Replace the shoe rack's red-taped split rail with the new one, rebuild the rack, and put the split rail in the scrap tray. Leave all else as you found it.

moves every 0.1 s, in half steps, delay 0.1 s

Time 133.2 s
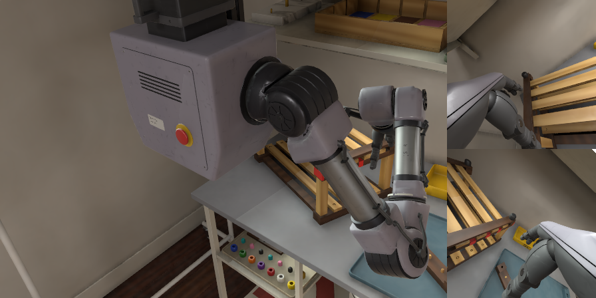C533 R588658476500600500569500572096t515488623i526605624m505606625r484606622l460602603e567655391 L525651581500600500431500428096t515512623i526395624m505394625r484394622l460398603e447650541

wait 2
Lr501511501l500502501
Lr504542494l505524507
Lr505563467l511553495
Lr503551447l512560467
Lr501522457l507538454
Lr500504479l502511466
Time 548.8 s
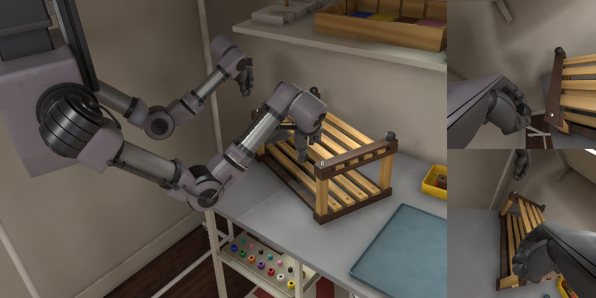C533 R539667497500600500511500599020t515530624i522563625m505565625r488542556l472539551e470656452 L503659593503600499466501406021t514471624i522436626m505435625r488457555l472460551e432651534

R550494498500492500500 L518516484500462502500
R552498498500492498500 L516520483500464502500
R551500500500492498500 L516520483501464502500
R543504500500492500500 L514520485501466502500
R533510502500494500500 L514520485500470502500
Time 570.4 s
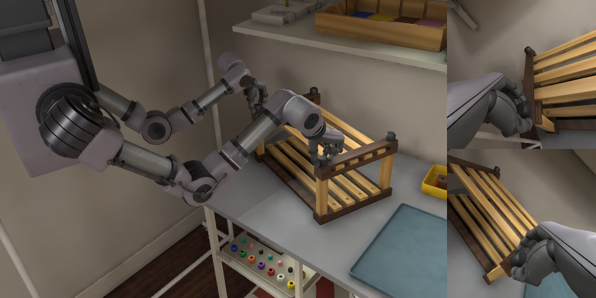C533 R552673497501600499565500576032t515523624i523570625m505571625r489540564l473537558e465657459 L511673587501600499446499416033t515477624i523429626m505430626r489460564l473462558e430654531

R500500498501402502500t500504500i500496500m500495500 L501500502502400500500t500495500i499506500m500505500l500500501
R500498498501418502500t500508500i499493500m500495500 L501500502502416500500t500492500m500505500r500500501
R500498500501452502500t500504500i499491500m500495500 L500498502501452502500t500496500i499506500m500506500
R500498498t500499500i500496500m500495500 Lt500499500i499506500m500501500
R499500498502498500500t500503499i500500499m500498499 L498500500500498500500t501494498i500504499m500504498r500500499l500500499
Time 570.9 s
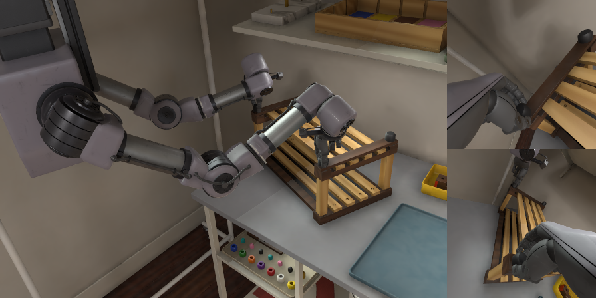C533 R552672496500600500501500600023t515527625i522565626m505566626r489540566l473537559e480646452 L511673587500600500513500401024t515473625i522435626m505433626r489460566l473462560e440642532

Rt501512497i500498499m500496498r500500498l500501499 Lt502486496i500505498m500507497r500500497l500500497
Rt501518495i500495498m500494497r500500497l500500497
R500500500500506500500t501513497i500495499m500494498 L500500500500506500500t501486496i500506498m500507497r500500497
R500500502500532500500r500500497l500500498 L500500498500532500500t501487497r500500497l500500498
R500500502498564501500m500493497r500500497l500500498 L500500498500564500500r500500497l500500498
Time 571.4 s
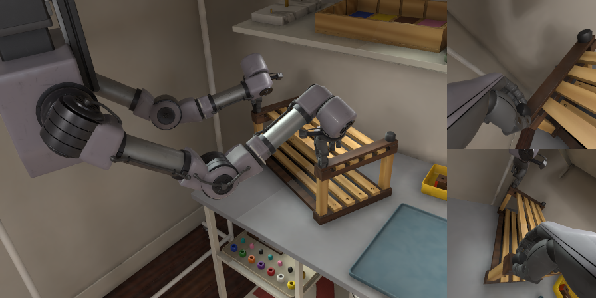C533 R552673496500600501505499600021t515529624i522565625m505566625r489540563l473537557e480646451 L511673587501600500508500400021t515472624i522436625m505434625r489460563l473462557e440642532

R499500504500592502500i500495499l500500498 L498500500500592500500r500500497l500500498
R500500502500608500500i500494498r500500497l500500498 L498500500500606500500t501486496i499507498m500508497r500500497l500500498
R500500502500614498500t502515496m500492497l500501498 L496500499502612500500t501484495m500509497l500499498
R501500502498612500500t502516495i499493498m500491497r500501497l500501498 L496500499502612500500t501482495i499508498m500510497r500499498l500499498
R501500502498614500500t502517495i499492498m500490497l500501498 L498500501502614500500t500482495r500499498l500499498
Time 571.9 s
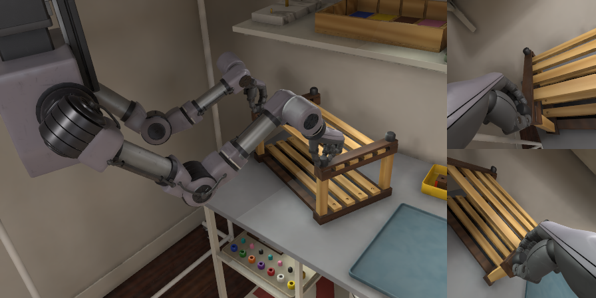C533 R552673497499600501581500558021t515530624i522565625m505566625r489540559l473538554e465657459 L511673587500600500428500431020t516471624i522436625m505435625r489460558l473462553e430654531

R501500502498612500500l500501498 L498500501500612500500
R501500502498612500500t502516495m500490496r500501499 L498500501500612500500r500499499l500499499
R502500500498610501500 L498500501500610502500
R502500500498600500500 L498500501498602501500
R500500500496584499500t501512496i500494498m500492497r500501499l500501500 L500500502498584501500t500486496i500506498m500507497r500499499
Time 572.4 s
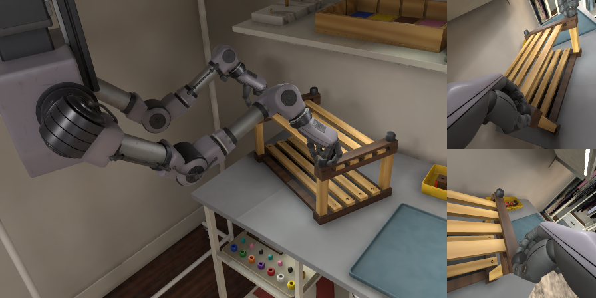C533 R553673497499600501592501461021t515530624i522565625m505566625r488542556l472539551e459652474 L510673587500600502403500526020t516471624i522437625m505435626r488458557l472461551e426654550

R500498500498552500500t500504499i500498499m500498499r500501500 L500500502498552500500t500495499i500502499m500502499r500500499
R500498500500522502500t499500500i500501500m500501500r500499500l500499500 L500500502498522500500t500501500i500499500m500499500r500501500
R499500498500506502500t501500500r500499501l500499500 L498500500498506501500r500501501
R500500498500496500500t500499500i500501500m500501500 L500500500500496502500t500501500
R500500500500464500500i500501500m500501500 L500500500500464500500t500501500i500499500m500499500
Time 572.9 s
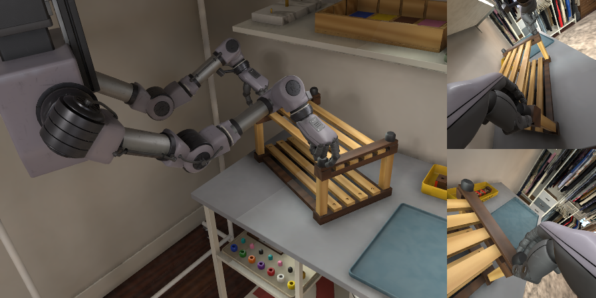C533 R553673497500600500575500434024t515528624i522566625m505568625r488541557l473539551e463645478 L510673587501600501417500555024t516473624i522435625m505433626r488459556l472460551e428647559

R498500500500430500500t500498500i500503500m500503500 L500502498498430500500t500503500i500497500m500497500
R497502497500406500500t500497500i500503500m500503500 L499502498498406500500t499505500i501494500m500495500r500501503l500501502
R499500498500392500500t500497500 L500500498500392500500t499504500i501494500r500501505l500501504
R499498498500390500500r500500501l500500501 L502500499500388500500t499502500i500497500r500501506l501502505
R499498498500386498500t500498500i500501500r500499505l500499504 L504500499500386500500m500500499r500500506l500501505
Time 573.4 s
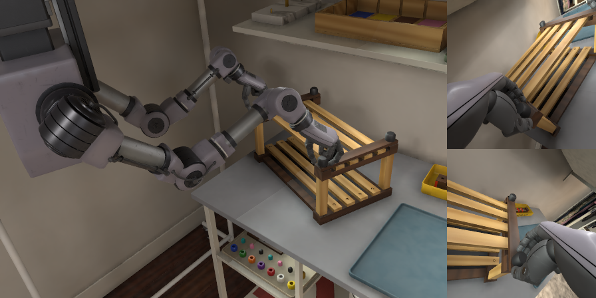C533 R552673497499600500600501503031t515525624i522569625m505571625r488541557l473539551e458654472 L510673587501600500401501483034t516478625i523429625m505428626r489460560l473461554e425656546

R498500500502388499500r500499505l500499505 L504500499500388500500i500501500l500501504
R500500500502386500500i500501500r500499506l500499505 L502500499501388502500
R500498498502386500500r500500505l500499504 L504500499501388502500r500500501
R500498498501388502500t500502500i500499500m500498500r500500504l500500503 L504500501502388500500t500498500i500502500m500501500r500500501
R500498498501400502500t500505500i500496500m500494500l500500502 L504500501502400500500t500494500i500505500m500505500
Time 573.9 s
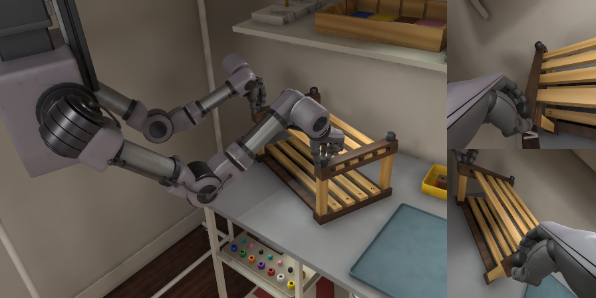C533 R552673496501600499548500588033t515523624i523570625m505571625r489540565l473537558e469655456 L511673587501600499464500407034t515478625i523429625m505429625r489460565l473463559e432652530

R500498498501416502500i499492500 L501498502501416502500i500505500m500508500
R500498498502448500500t500504500i500496500m500495500 L500498502500448502500t500495500i499505500m500504500
R500500498502478500500t500499500i500496500m500500499 L500500502500478500500t500495500i499505500m500499500
R498502500501494502500t501504499i500499500m500498499 L498502500500494500500t500496499i500502499m500502499
R500500500500504502500t501511497i500496499m500494498r500500497l500500498 L498500500500504502500t501490497i500504498m500506498r500500498l500499499
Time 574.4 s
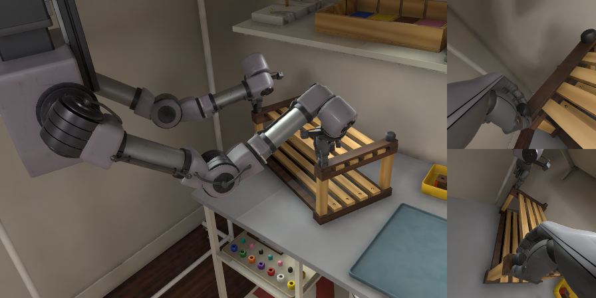C533 R552673496500600500499500600024t515526624i522565625m505567625r489540566l473538559e481645451 L511673587501600501515500401024t515472625i522435626m505433625r489460566l473463559e440641532

R500500500500536500500t502518495i499493498m500491497 L499502498500536502500t501487496i500506498m500507498r500500497l500500497
R498500501500570500500t501518495m500491497r500500497l500500497 L499502498500570500500
R497500503500596500500i499492498m500490497r500500497 L497500497500594500500t501487496i499507498m500506498r500500497l500500498
R500500502500610500500l500500498 L498500500500608500500t500486496i499508498m500507498r500500497l500500498
R500500502500612500500t502517495r500500497l500500498 L498500500502612500500t500485495i499509497m500508497l500500498
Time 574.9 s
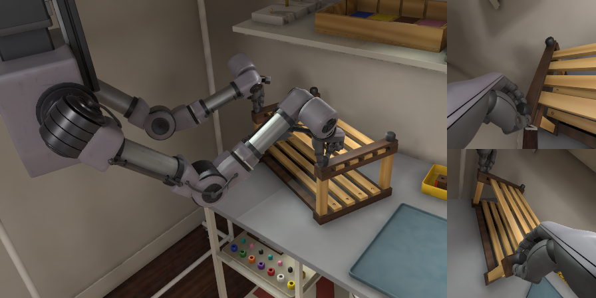C533 R552673497500600500550500586021t514529624i522564625m505566626r489540562l473538556e472653453 L511673587500600500463500407021t516470624i522435625m505434625r489460562l473462556e434649529

R500500502500614500500i499492497r500500497l500500498 L496500499502616499500t500484495r500500497l500500498
R501500502498614500500 L496500501500616498500l500499498
R500500502498612501500m500489496r500501497l500501498 L498500501500612500500t501484495m500509497r500499497l500499498
R500500502498614501500 L498500500500614500500
R502500500498614500500 L498500500498614500500
